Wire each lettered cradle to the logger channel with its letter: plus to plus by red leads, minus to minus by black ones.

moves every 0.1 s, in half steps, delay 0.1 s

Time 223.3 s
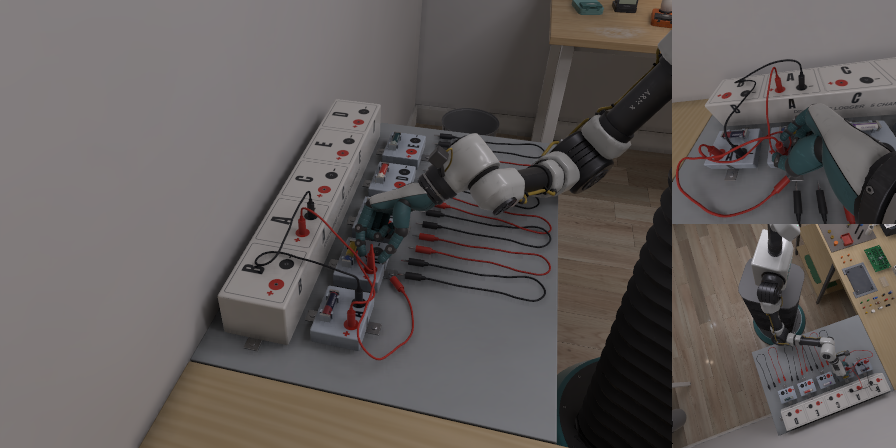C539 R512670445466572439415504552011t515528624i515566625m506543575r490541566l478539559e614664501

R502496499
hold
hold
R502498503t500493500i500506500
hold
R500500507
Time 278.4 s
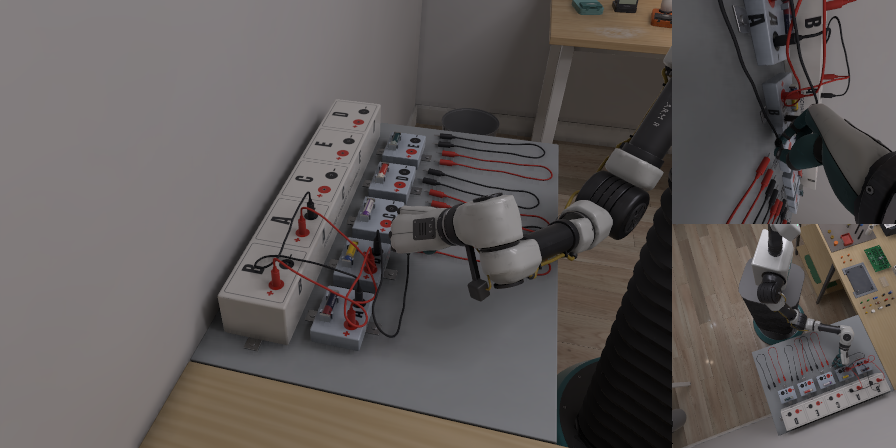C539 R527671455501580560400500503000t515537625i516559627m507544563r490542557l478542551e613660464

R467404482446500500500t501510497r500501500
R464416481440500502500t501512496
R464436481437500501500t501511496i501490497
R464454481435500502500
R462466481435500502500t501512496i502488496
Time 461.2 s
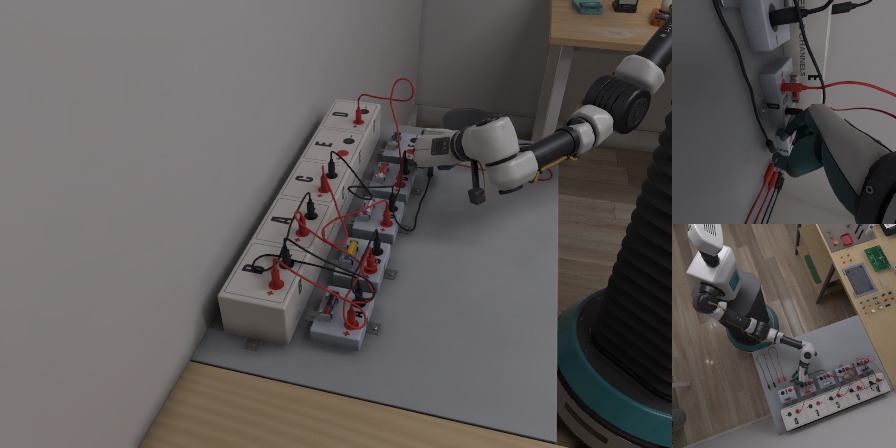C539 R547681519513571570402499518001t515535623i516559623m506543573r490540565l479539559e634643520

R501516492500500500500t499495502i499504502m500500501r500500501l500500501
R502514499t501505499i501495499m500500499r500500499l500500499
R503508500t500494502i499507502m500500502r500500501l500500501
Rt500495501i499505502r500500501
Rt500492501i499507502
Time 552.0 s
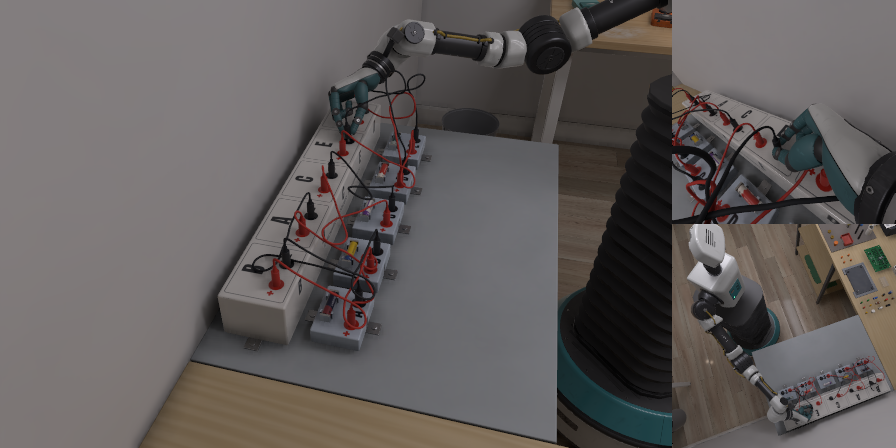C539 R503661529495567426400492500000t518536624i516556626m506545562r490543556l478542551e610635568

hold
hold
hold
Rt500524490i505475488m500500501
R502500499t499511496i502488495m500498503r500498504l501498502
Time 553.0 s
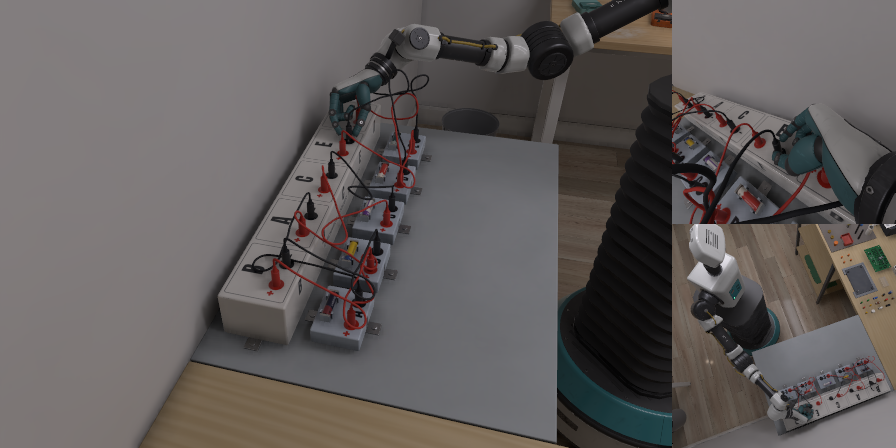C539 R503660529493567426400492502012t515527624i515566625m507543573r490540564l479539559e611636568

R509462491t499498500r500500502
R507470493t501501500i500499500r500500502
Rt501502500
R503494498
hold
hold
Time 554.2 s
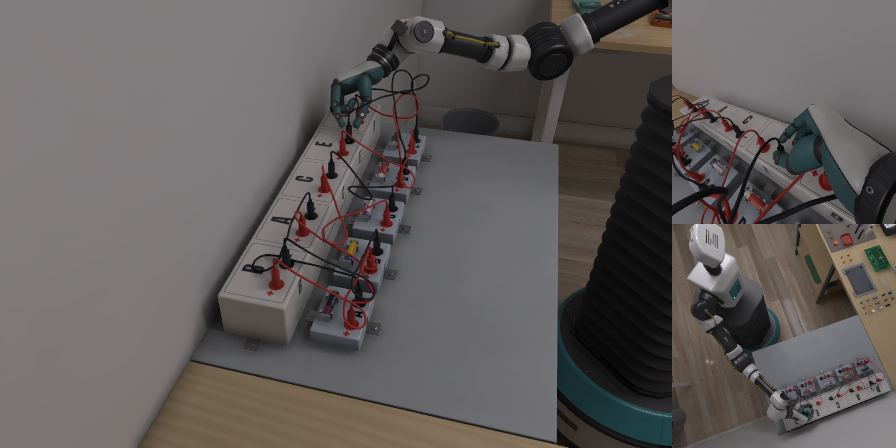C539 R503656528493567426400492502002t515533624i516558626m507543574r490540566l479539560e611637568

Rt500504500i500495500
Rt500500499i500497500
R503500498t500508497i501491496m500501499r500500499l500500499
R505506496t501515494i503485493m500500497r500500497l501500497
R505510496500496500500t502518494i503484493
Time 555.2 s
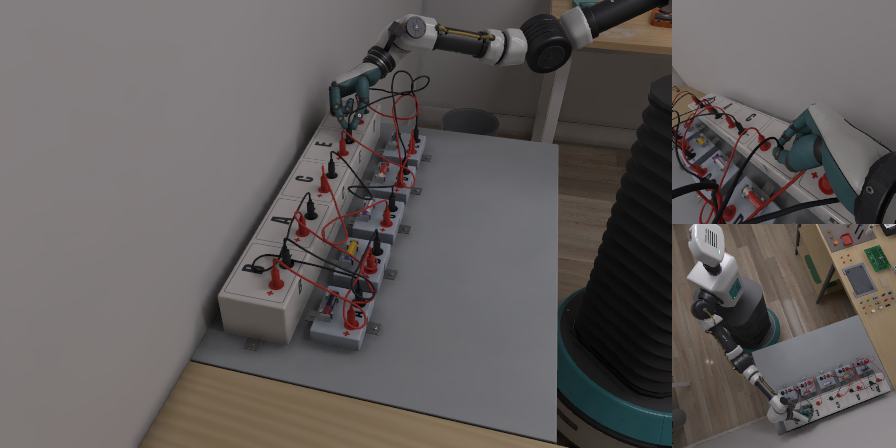C539 R503657528497566425400491497000t519536624i517555625m507543568r490540561l479539555e609633568

R510522497503514498500m500500501r500501501l500500501
R508522497
hold
hold
hold
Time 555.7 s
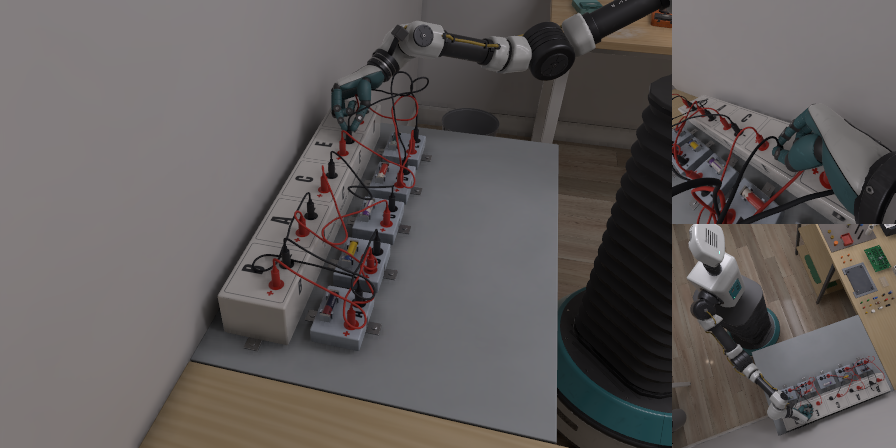C539 R503658528492567426400491503000t518537624i517555625m507543569r490541562l478540556e611637568

R504504499t497504499i500495499m500500501r500500501
R504494499t497499500i499501500m500500503r500500502l501500502
R504490505t497492500i498508500m500500504r500499503l500500502
R505486514t498491500i499511500m499500504r500499503
R506472523t498491500i499511500r500500502l500500502
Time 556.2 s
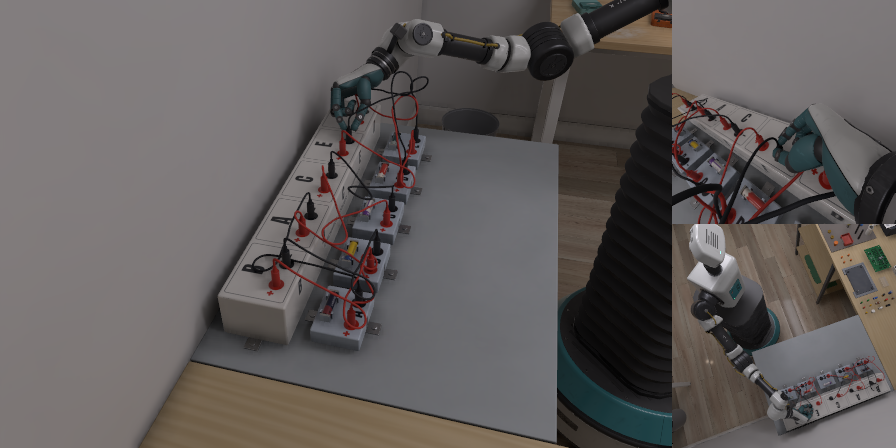C539 R503657530493567427400493503008t516530624i516563625m506543574r490540565l478539558e611637569

R507458527t499495500i499506500r500500501
R508444536t499498500
R506438540
R505456528
Rt500501500
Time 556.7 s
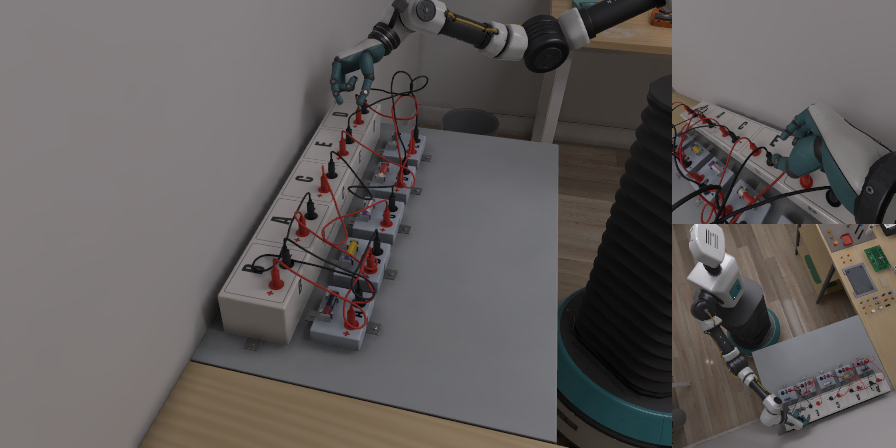C539 R504645538493567427400492503014t515526624i515567625m506543574r490540566l479539560e611635575

hold
hold
hold
R504482502500500497500t500487500i500513500
R506464505505500494500t500475500i500525500
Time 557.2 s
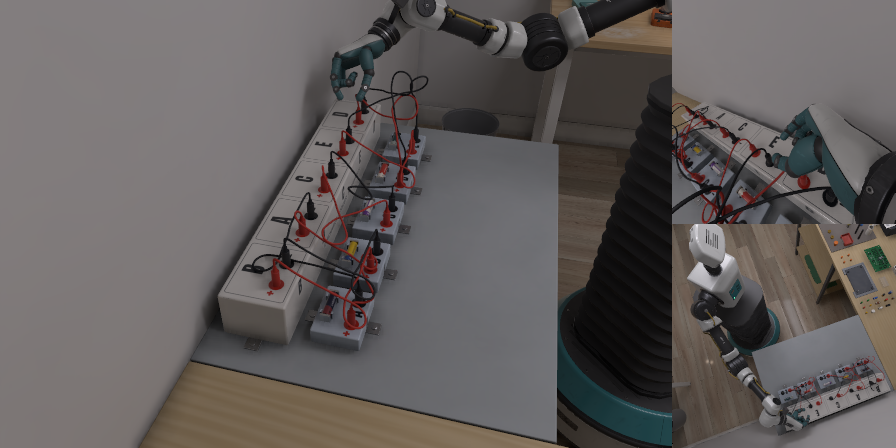C539 R504645538494568427400493502016t515525624i515569625m506543574r490540566l479539560e611634576

R512440513509502489500t500474500i500525500
R524430522511504487500
R542432534511506492500
R562446544510508497500
R579458544510510500500
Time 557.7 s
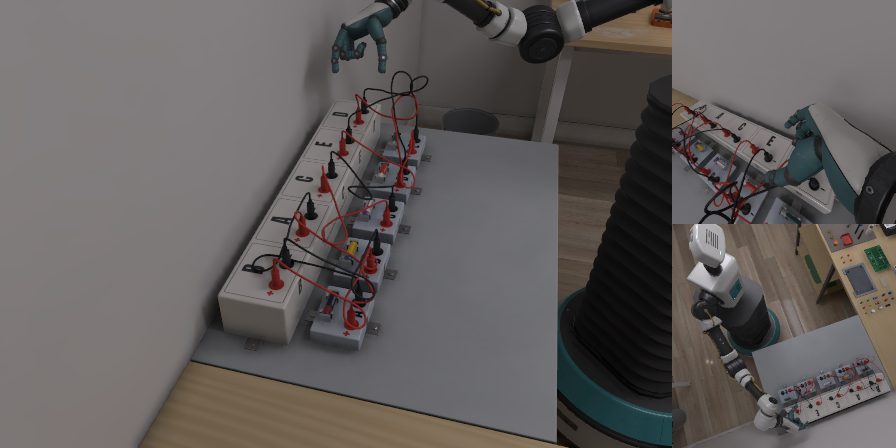C539 R514629547495575434400500508054t515499624i515594625m506543574r490540566l479539560e611633581

R593462537512510499500
R604468519513512498500
R611474504513512498500
R613484493513512498500
R613490490514512495500
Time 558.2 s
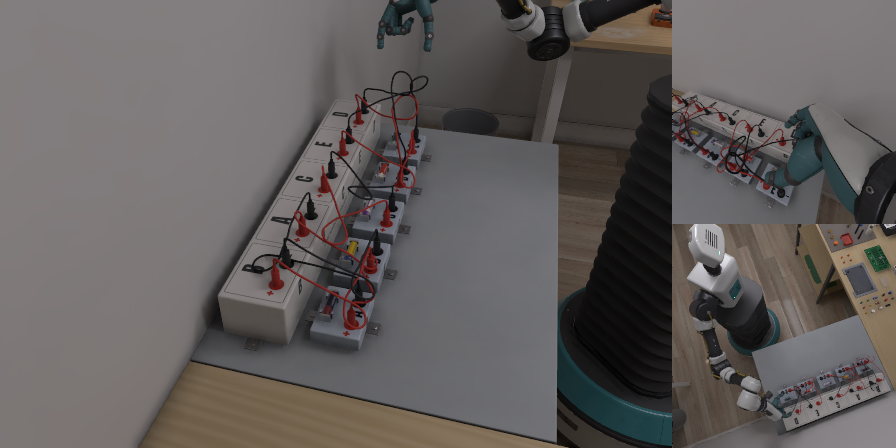C539 R540624550488582444402499520054t515499624i515594625m506543574r490540566l479539560e622640599

R613496485514512495500
R609496483512510496500
R584498484508508497500
R555498488505504496500
R526498491
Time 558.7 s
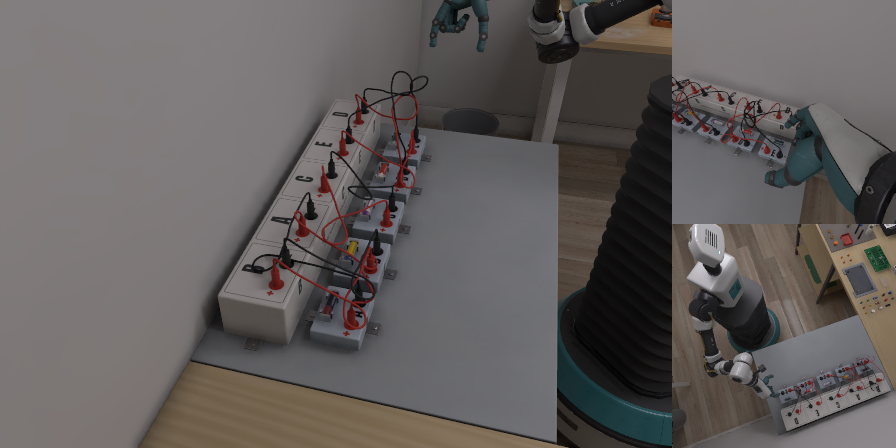C539 R560624548485586451404499528054t515499624i515594625m506543574r490540566l479539560e628645602

R508498494502500499500
R502498496
hold
hold
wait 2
R501498494
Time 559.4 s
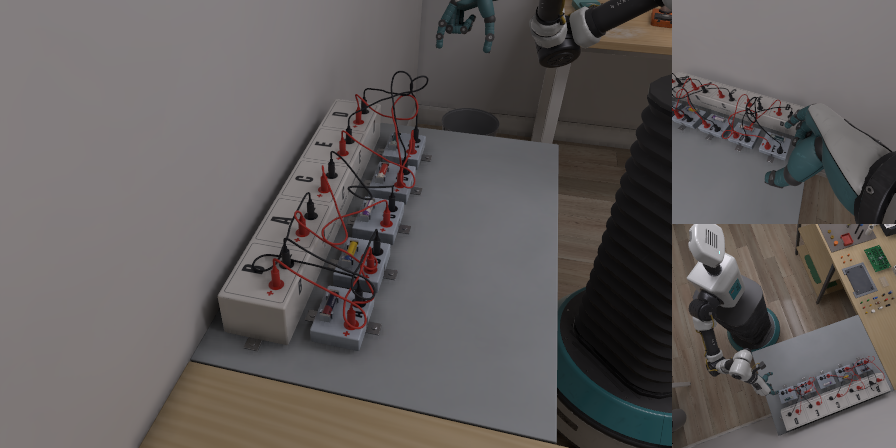C539 R561624548486586452404500528054t515499624i515594625m506543574r490540566l479539560e628645601

hold
hold
hold
hold
hold
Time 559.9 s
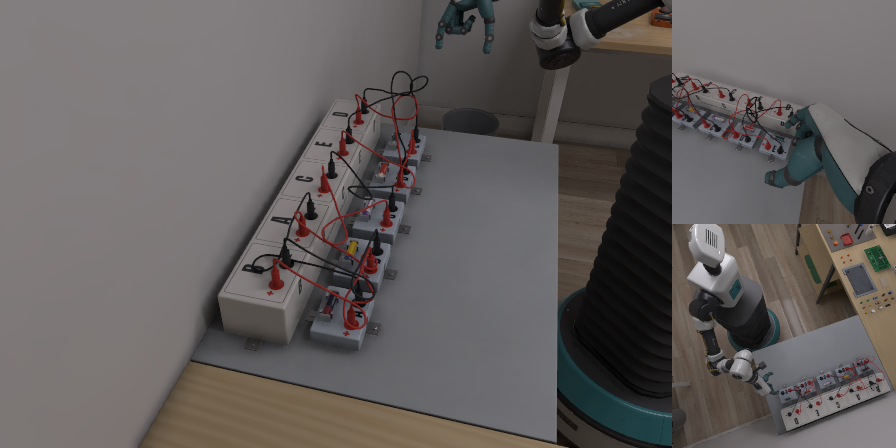C539 R561624547486586452404500528054t515499624i515594625m506543574r490540566l479539560e628646599

hold
hold
hold
hold
hold
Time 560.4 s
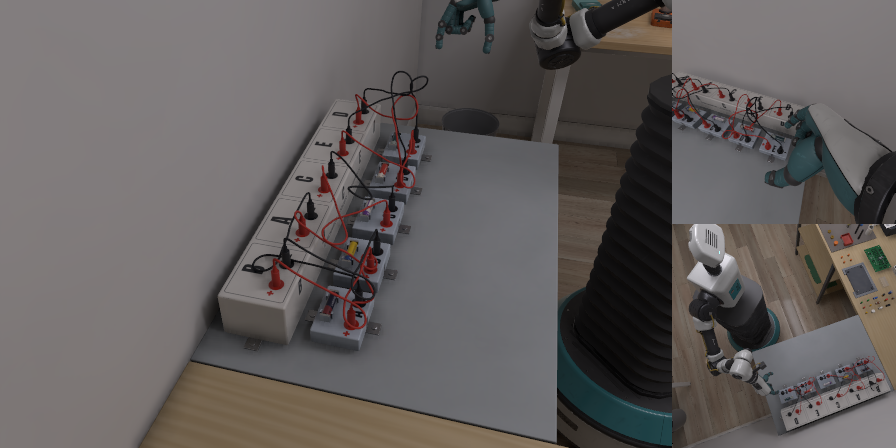C539 R561624547486586452404500528054t515499624i515594625m506543574r490540566l479539560e628646599

done
